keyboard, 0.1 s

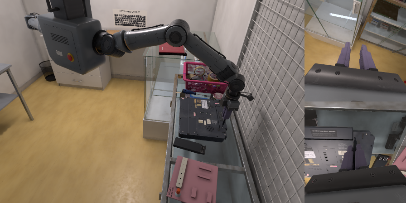R 408 674 771, 0 100 0, 6 0 -100, 9. L -384 593 1592, 74 67 3, 4 0 -100, 26. Base. Camera 1758, 1 60 80, 100 -2 0

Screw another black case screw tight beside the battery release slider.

R> q11 x8
